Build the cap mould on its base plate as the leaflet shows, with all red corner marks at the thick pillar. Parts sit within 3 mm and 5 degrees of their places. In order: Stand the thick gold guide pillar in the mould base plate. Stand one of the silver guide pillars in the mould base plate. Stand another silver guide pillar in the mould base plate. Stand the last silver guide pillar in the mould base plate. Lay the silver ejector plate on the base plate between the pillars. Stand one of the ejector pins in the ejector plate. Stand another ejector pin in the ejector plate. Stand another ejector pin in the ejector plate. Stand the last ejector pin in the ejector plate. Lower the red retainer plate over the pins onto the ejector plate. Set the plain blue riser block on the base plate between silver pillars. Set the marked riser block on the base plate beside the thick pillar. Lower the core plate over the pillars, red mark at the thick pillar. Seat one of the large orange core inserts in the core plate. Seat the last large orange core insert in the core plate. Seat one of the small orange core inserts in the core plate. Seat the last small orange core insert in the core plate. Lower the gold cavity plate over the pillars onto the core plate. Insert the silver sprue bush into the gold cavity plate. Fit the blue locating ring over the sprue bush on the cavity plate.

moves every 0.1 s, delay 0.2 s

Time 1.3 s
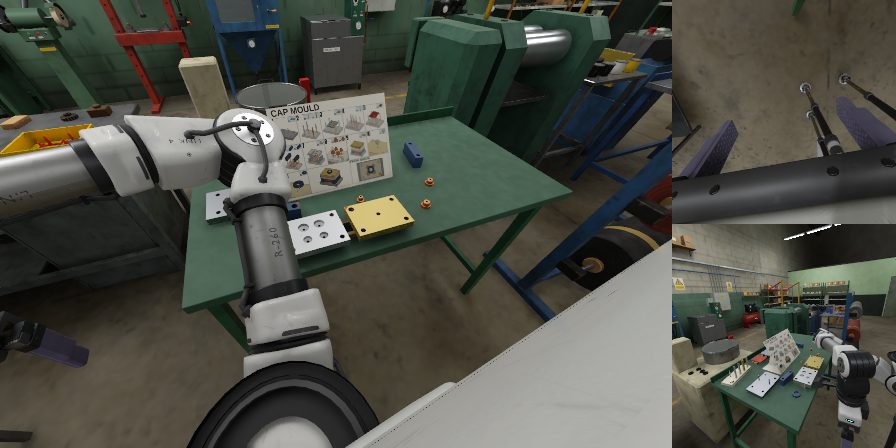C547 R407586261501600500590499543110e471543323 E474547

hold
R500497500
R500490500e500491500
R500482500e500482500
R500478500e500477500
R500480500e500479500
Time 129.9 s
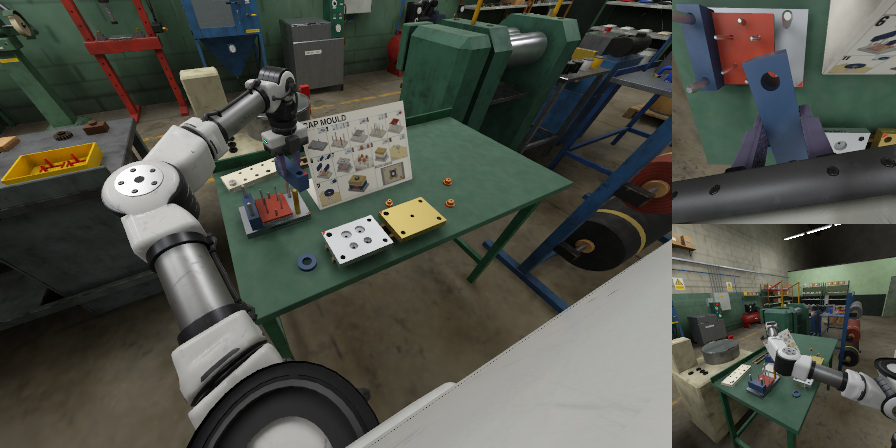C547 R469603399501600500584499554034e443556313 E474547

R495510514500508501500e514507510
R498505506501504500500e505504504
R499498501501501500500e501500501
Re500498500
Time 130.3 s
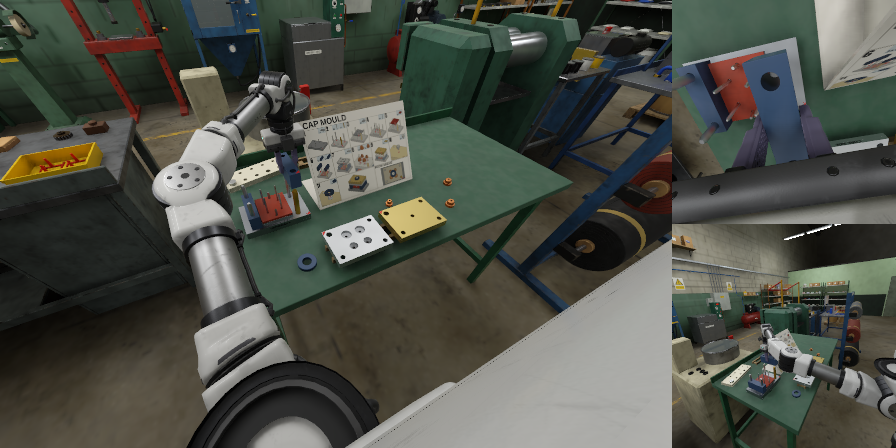C547 R467609406500600500591500542034e449560318 E474547

hold
hold
hold
hold
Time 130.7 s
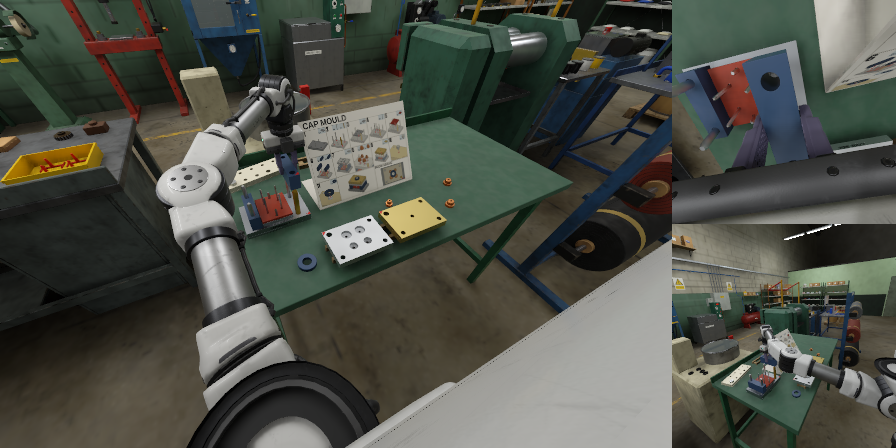C547 R467609406500600500591500542034e449560318 E474547

R500493499
R501492498
hold
hold
hold
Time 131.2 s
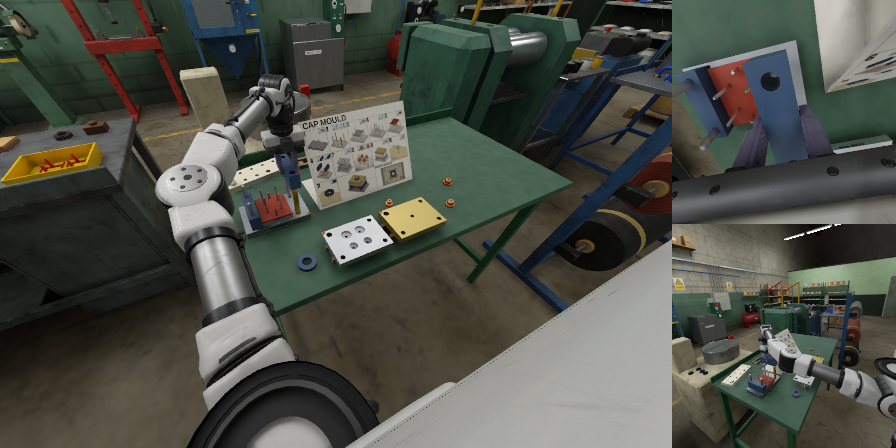C547 R467609406500600500591500542034e449560318 E474547

R499500499
R499507499501500500500
R499509499
R499507499
R500505499e499502499
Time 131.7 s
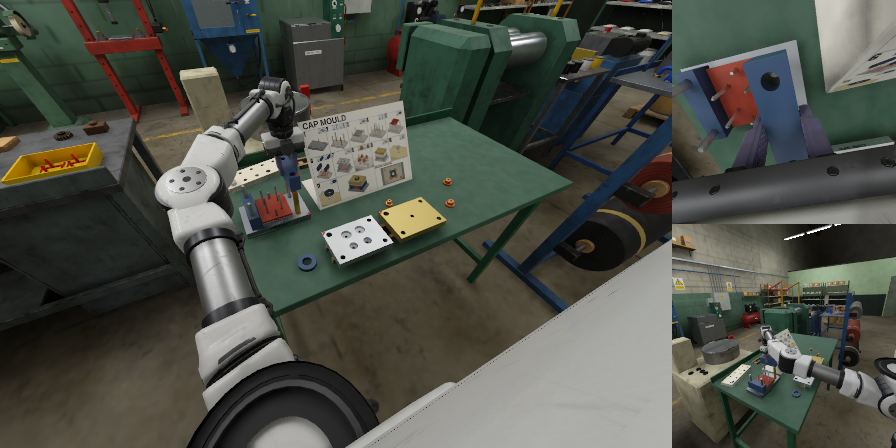C547 R467612406500600501591499542034e447562317 E474547

R500505499e499502499
R500500499e499501499
R500496499e499500498
Re501497500
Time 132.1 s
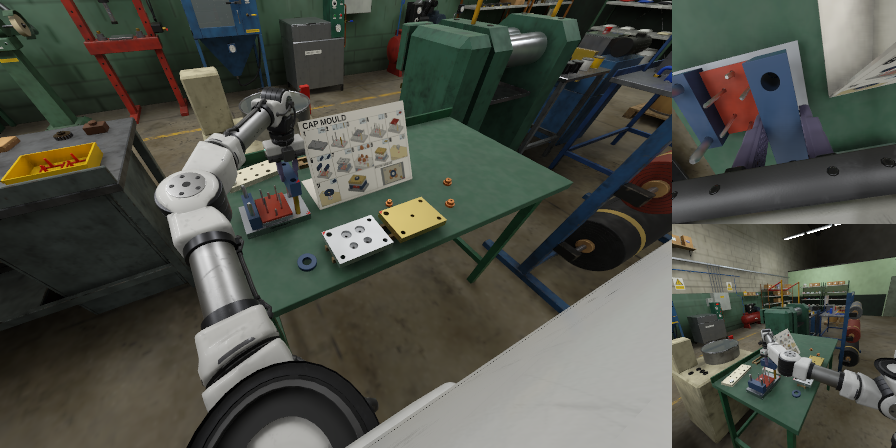C547 R467617406500600501591499542034e447564317 E474547

hold
hold
R500503499
R500512499
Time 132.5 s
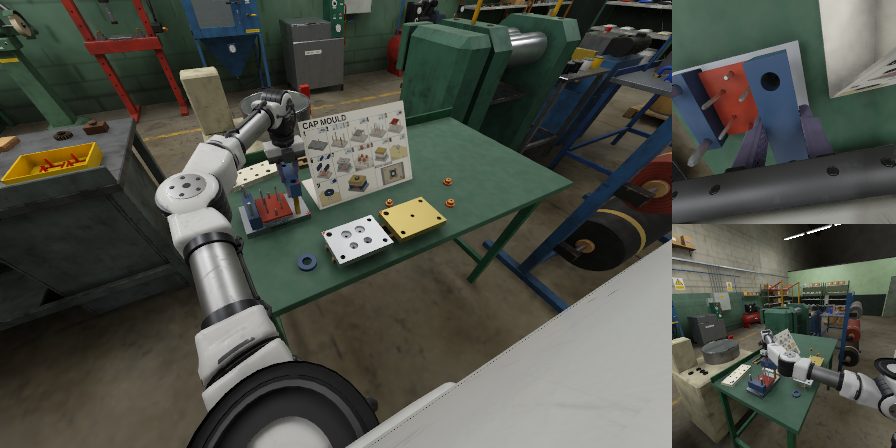C547 R467616406500600501591499542034e447564317 E474547

R500518499e497508498
R500517499e498507500
R500516498e498509500
R500516499e499510501
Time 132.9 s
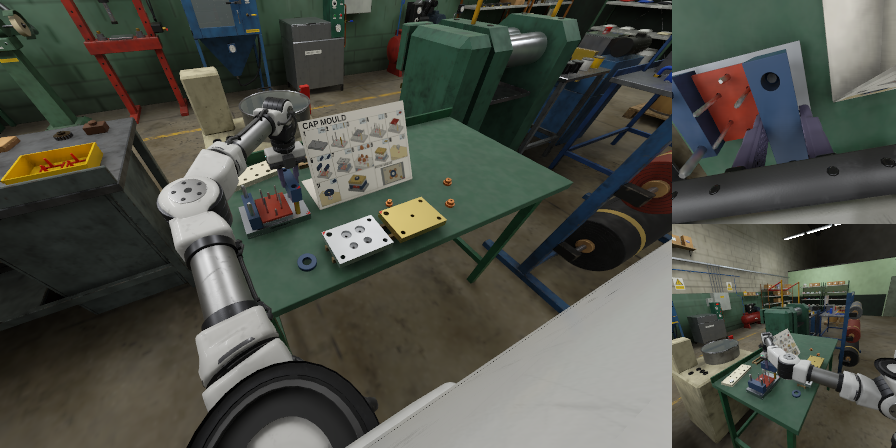C547 R467624406500600501591499542034e446568317 E474547

R500517499e499508500
R500516500e500509501
R501512499e500508501
R501506499e500502500
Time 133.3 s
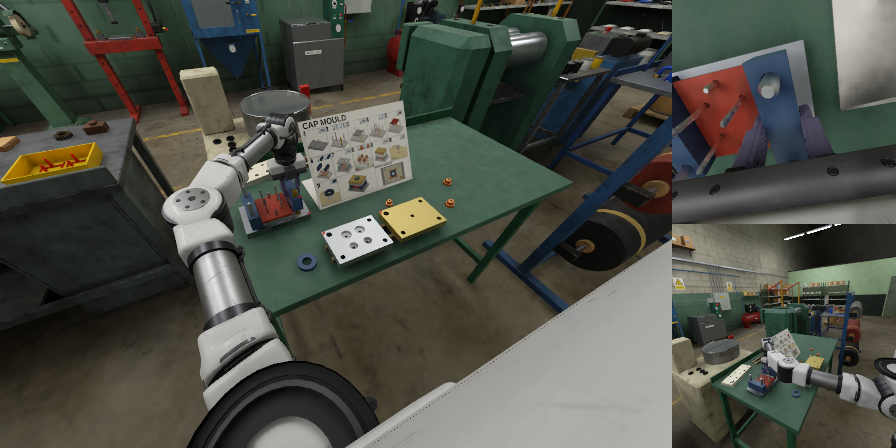C547 R467633406500600501591499542034e445573317 E474547

R500500499
hold
hold
R500500499500500500512
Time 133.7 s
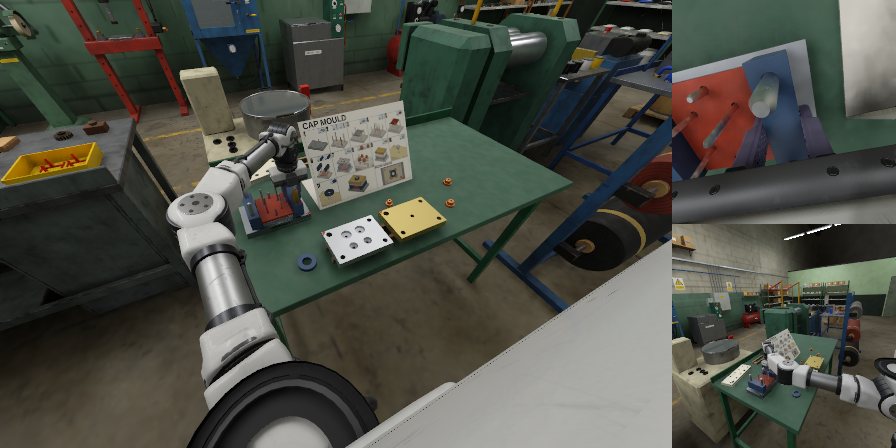C547 R467637406501600501591499542034e445574318 E474547

hold
hold
hold
hold
hold
